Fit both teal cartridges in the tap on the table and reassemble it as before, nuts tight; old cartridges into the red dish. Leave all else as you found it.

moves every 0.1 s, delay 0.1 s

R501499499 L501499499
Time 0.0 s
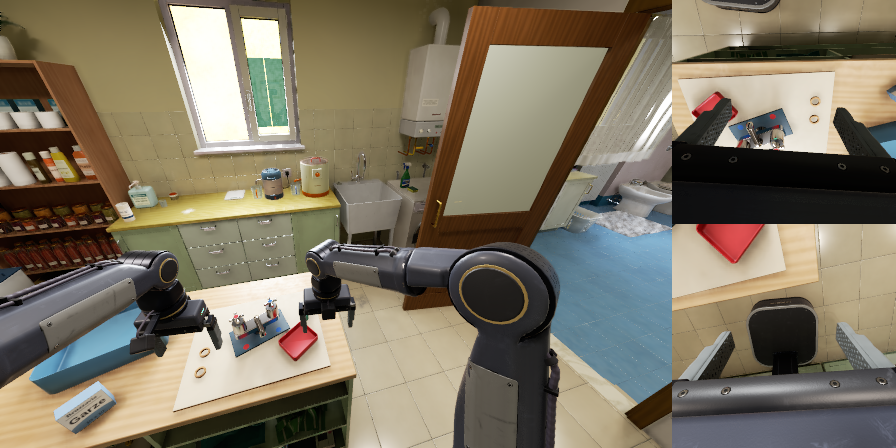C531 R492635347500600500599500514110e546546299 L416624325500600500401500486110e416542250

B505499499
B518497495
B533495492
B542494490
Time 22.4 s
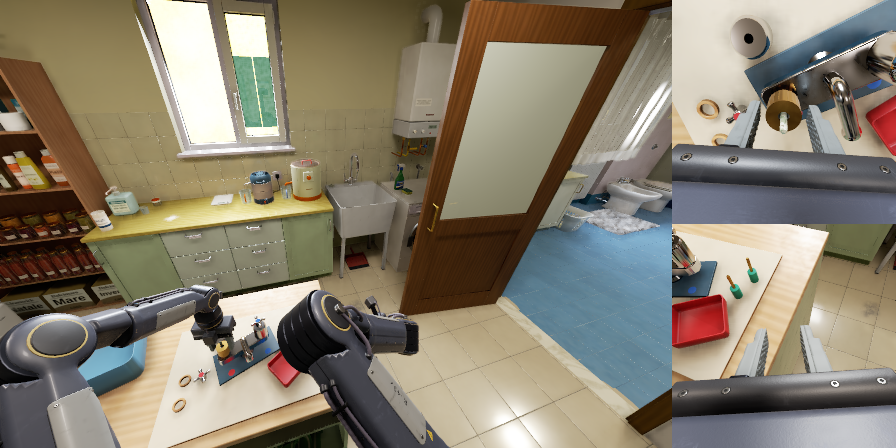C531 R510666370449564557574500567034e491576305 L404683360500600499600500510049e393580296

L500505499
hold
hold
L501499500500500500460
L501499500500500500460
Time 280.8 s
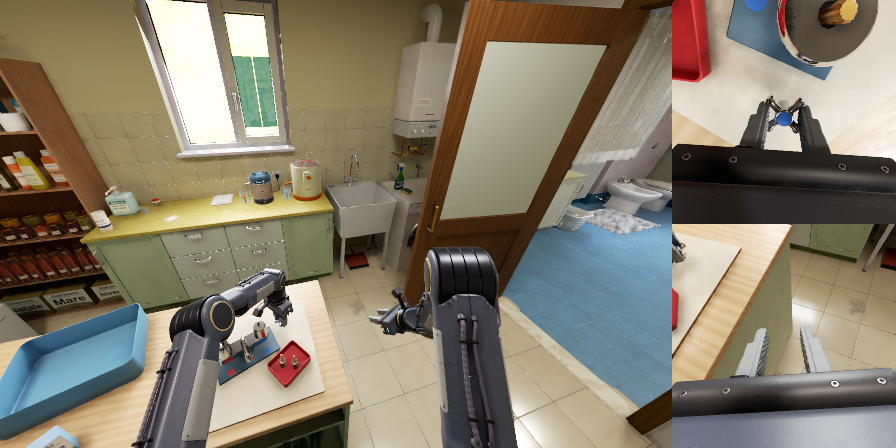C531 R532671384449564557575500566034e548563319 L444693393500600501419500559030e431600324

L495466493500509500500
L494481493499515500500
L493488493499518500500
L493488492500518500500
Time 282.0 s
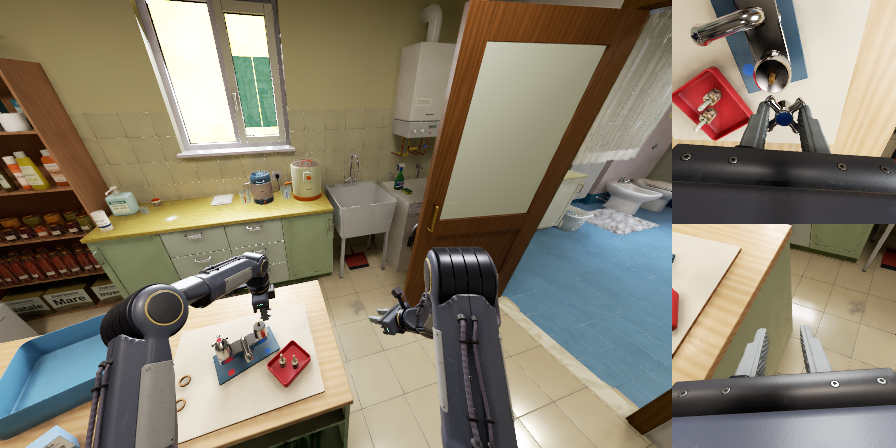C531 R532671384449564557575500566034e548563319 L434670383500600500477500597030e418581313

L492487490500518500500
L492487491500517500500
L494489492500517500500
L494494493500516500500
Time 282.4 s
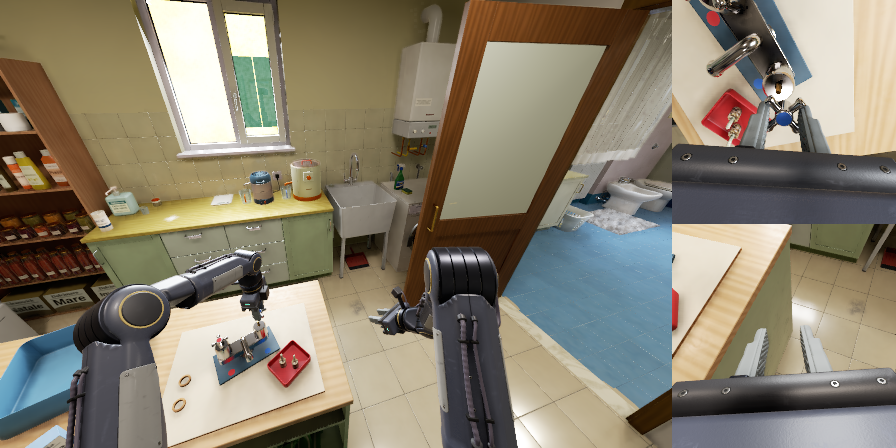C531 R532671384449564557575500566034e548563319 L431665380500600500503500600030e414577309

L496504494500511500500
L496511495
L498510497
hold
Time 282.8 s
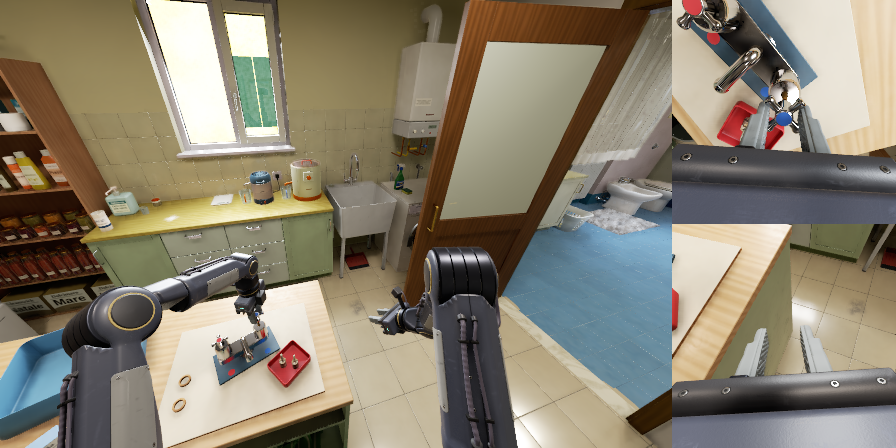C531 R532671384449564557575500566034e548563319 L429667378500600500516500599030e411577308

hold
hold
L500499499
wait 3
L501503499
L501508499
L501510500
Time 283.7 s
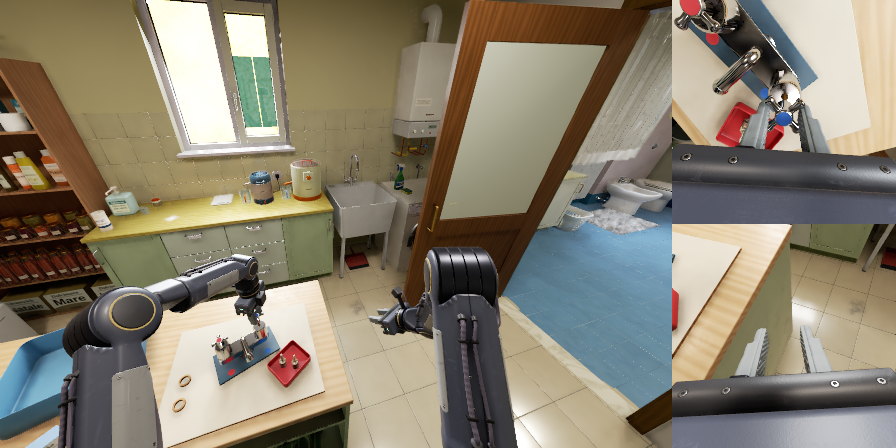C531 R532671384449564557575500566034e548563320 L429668378500600500516500599030e411578308

L500509500
L500505499
hold
hold
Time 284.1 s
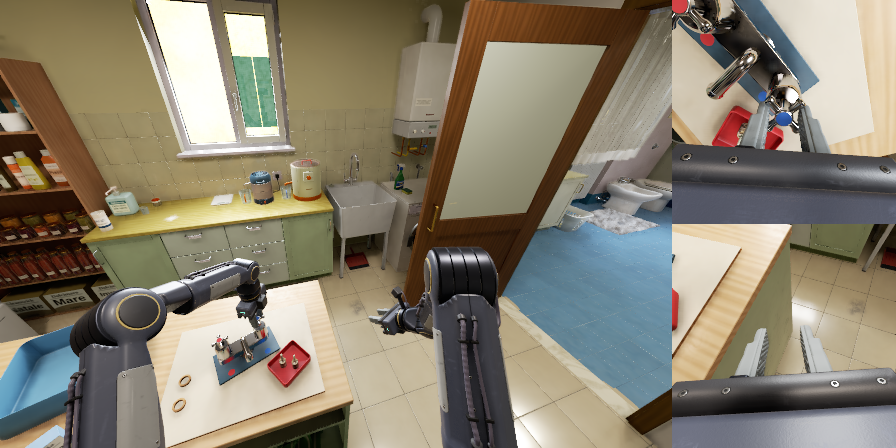C531 R532671384449564557575500566034e548563319 L429672378500600500516500599030e411580309

hold
L501503499
L501507499
L501510499
L501510498
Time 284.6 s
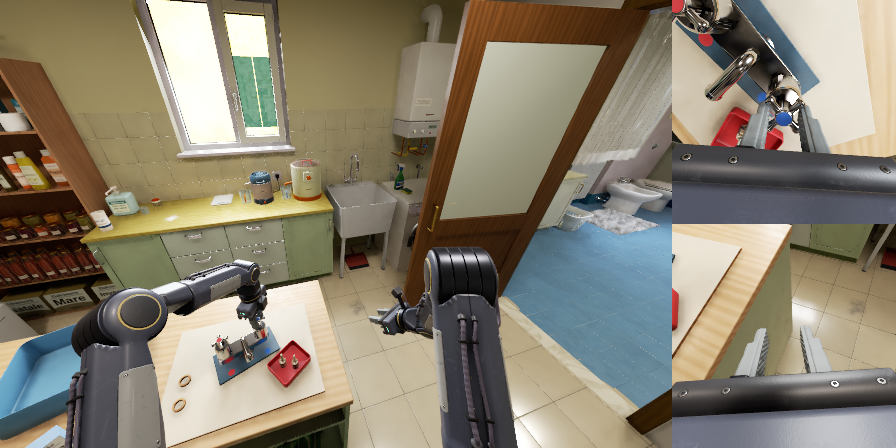C531 R532671384449564557575500566034e548563319 L429674378500600500516500599030e411580310

L501512498
L501516498
L501520498
L501524498
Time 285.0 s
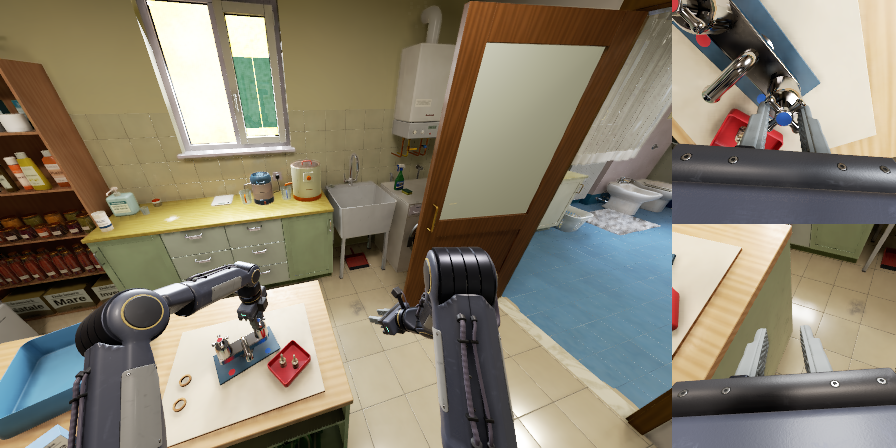C531 R532671385449564558575500566034e547563321 L429675379500600501516499599030e411581311

hold
hold
hold
L501524498
hold
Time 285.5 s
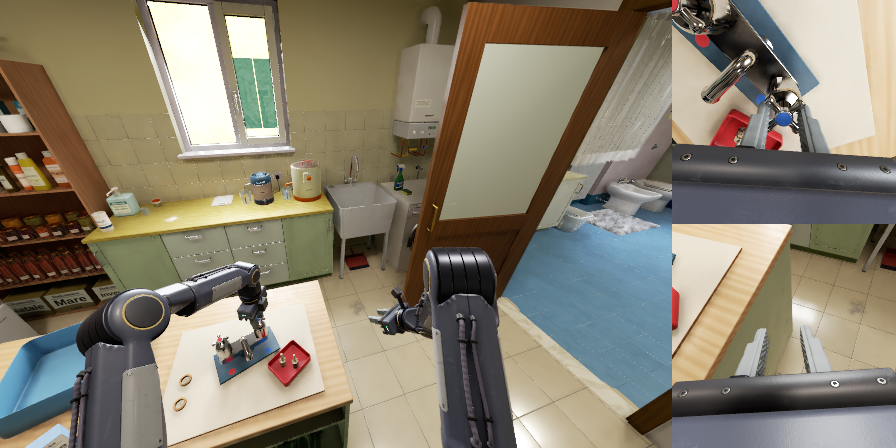C530 R532671385449564558575500566034e547564322 L429675380500600502516499599029e411582312

L501522498
L501516498
L501509498
L502503498
L502499498499501500520
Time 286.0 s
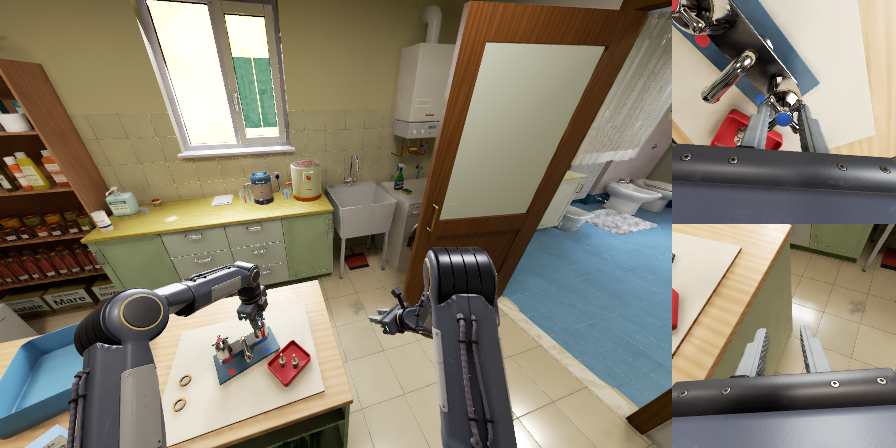C531 R532671385449564557575500566034e548563320 L429675379500600501516499599029e411581311

hold
L502498498
hold
L501499498499500500500
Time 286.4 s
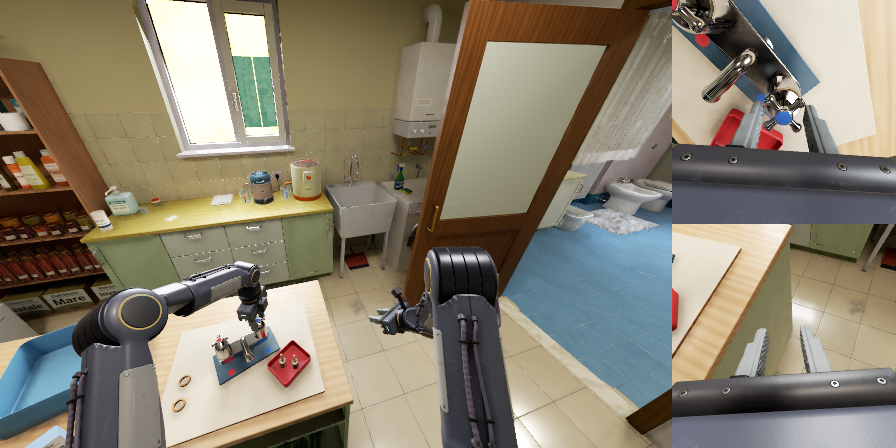C531 R532671384449564557575500566034e548563319 L430675378500600501516499599048e411580310

hold
L499496499
L499485499
L500473497500500500531
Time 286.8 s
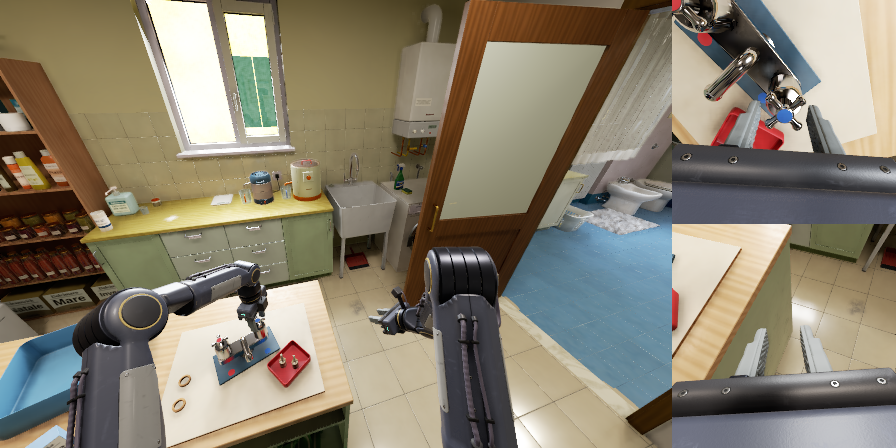C531 R532671384449564557575500566034e548563319 L429674378500600500516500599049e411580310

L500463490
L499463479
L497472465
L496482454e486473466
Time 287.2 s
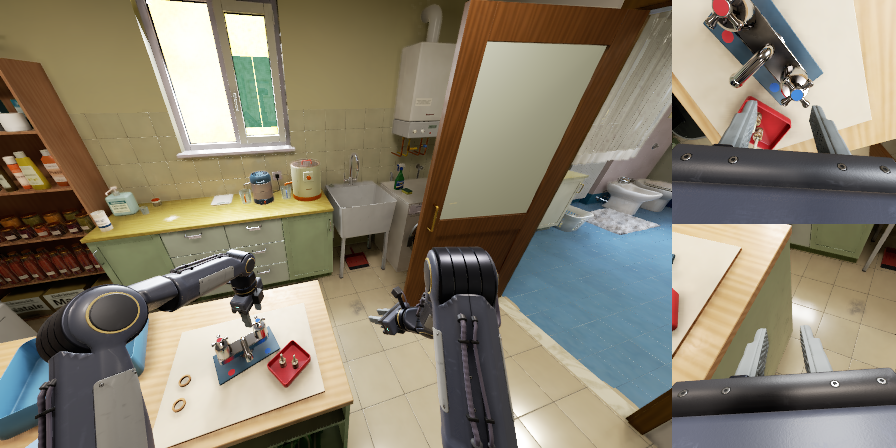C531 R532671384449564557575500566034e548563319 L429659372500600500516500599063e411572303

L496487449
L496489449
L496489450
L497489450
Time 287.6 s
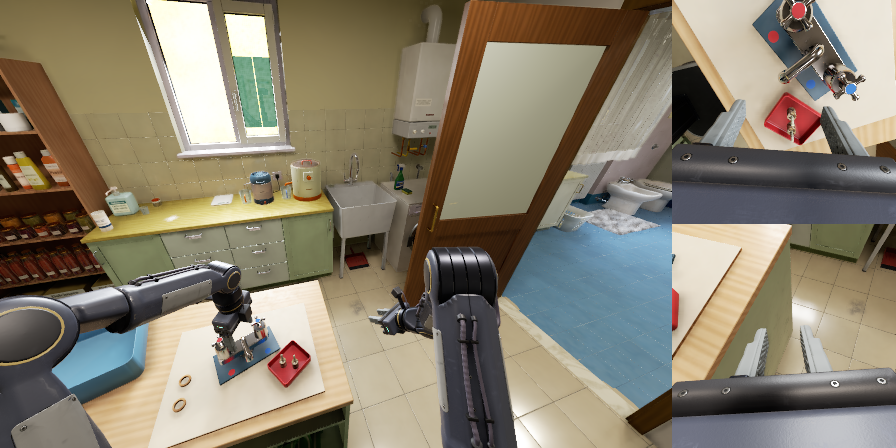C531 R532671384449564557575500567034e548563320 L428654351500600501516499599080e406560287

L497489451
L497490455
L498492465
L498495475
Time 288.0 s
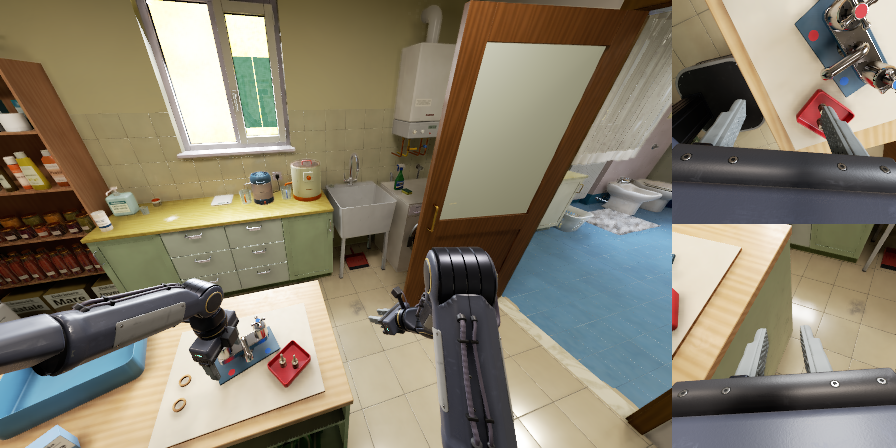C531 R532671384449564557575500567034e548563320 L426650332500600501516499599080e406550270

L499498488
L500499496
hold
hold
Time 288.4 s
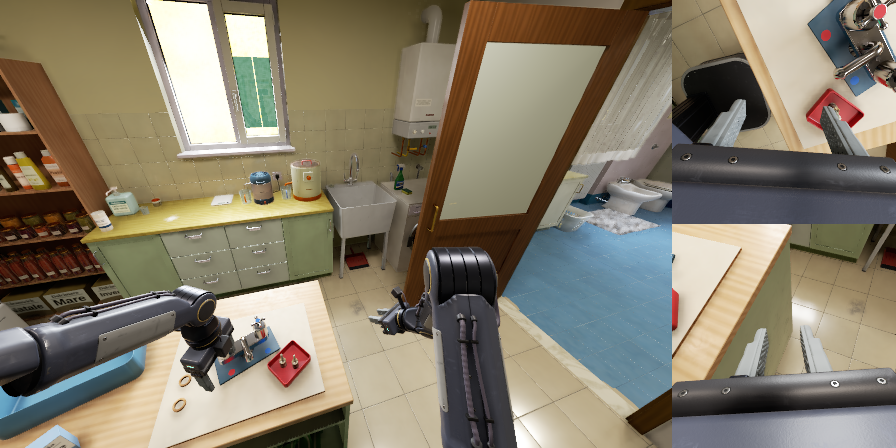C531 R532671385449564557575500566034e548563320 L426649328500600500516500599080e407548264

hold
hold
hold
hold
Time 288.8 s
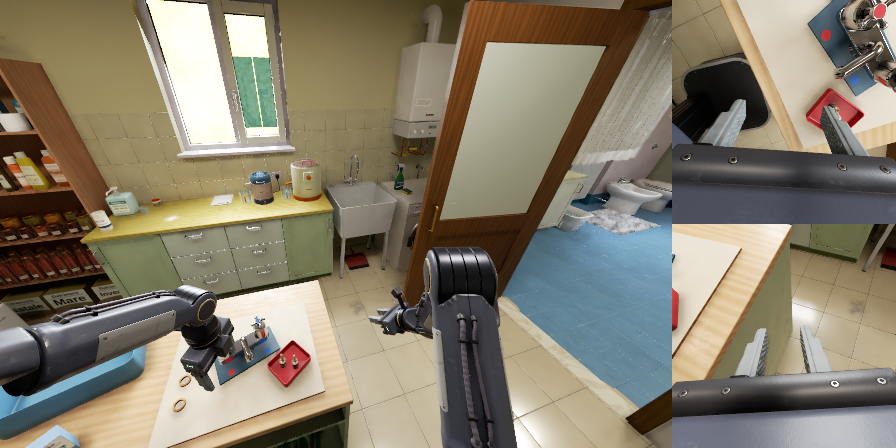C531 R532671384449564557575500566034e548563320 L426649328500600500516500599080e407548264

hold
hold
hold
hold
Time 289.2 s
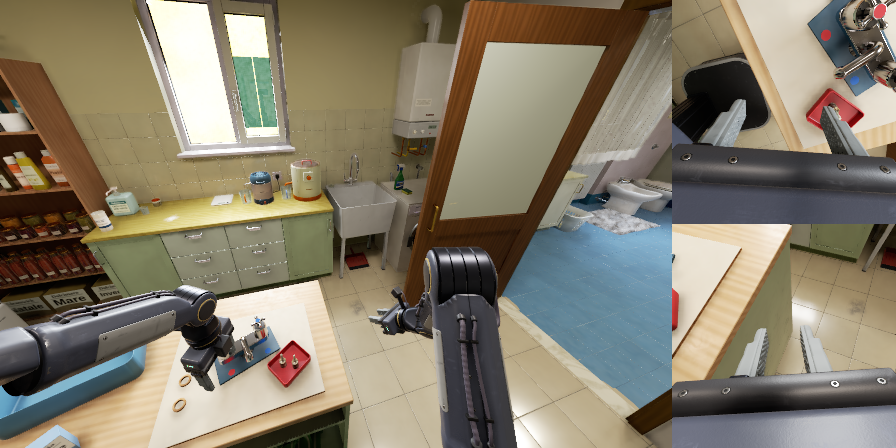C531 R532671384449564557575500566034e548563320 L426649328500600500516500599080e407548264

done
